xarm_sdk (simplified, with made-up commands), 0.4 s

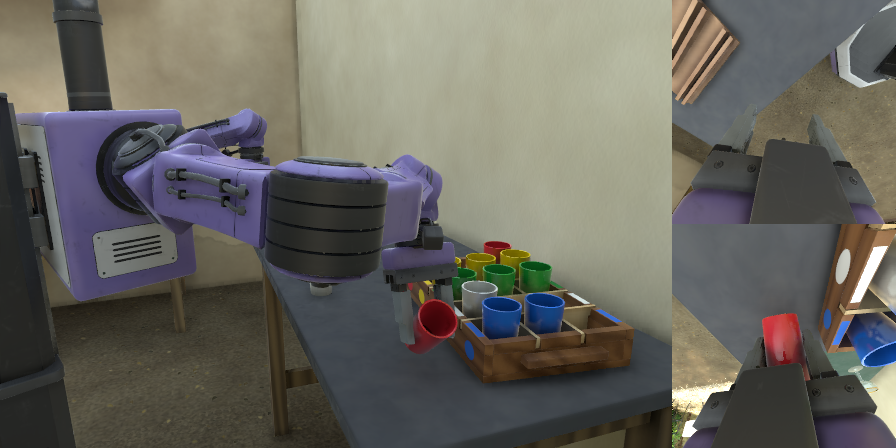R 351 -424 69, -12 -28 -95, 92 -39 0, 51. L 512 333 129, 0 0 -100, -96 -26 0, 74. Base. Camera -138 -830 384, 61 75 -24, 77 -63 -3
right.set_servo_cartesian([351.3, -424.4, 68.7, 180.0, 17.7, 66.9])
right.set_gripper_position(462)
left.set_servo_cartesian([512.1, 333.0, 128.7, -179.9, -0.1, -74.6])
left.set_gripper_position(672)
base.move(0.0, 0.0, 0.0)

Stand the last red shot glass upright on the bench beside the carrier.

right.set_servo_cartesian([359.7, -418.1, 65.6, 179.9, 37.8, 73.6])
right.set_gripper_position(417)
left.set_servo_cartesian([512.0, 333.3, 128.7, -179.9, -0.1, -74.7])
